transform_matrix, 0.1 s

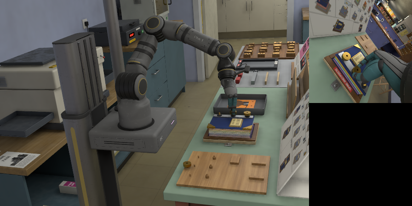R 447 -5 74, 0 0 -100, 20 -98 0, 10, tips 14 24 104, 14 55 105, 5 38 53. Base. Camera 635 -1274 588, -34 88 -34, 94 32 -10
matrix: 0.979 0.202 0.003 0.447 0.202 -0.979 0.004 -0.005 0.003 -0.003 -1.000 0.074; gripper: 0.010; thumb: 0.014 0.024 0.104; index: 0.014 0.055 0.105; middle: 0.005 0.038 0.053
base: 0.000 0.000 0.000

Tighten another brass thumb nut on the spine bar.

matrix: 0.892 -0.451 0.005 0.447 -0.451 -0.892 0.000 -0.004 0.004 -0.002 -1.000 0.074; gripper: 0.000; thumb: 0.015 0.035 0.101; index: 0.015 0.043 0.101
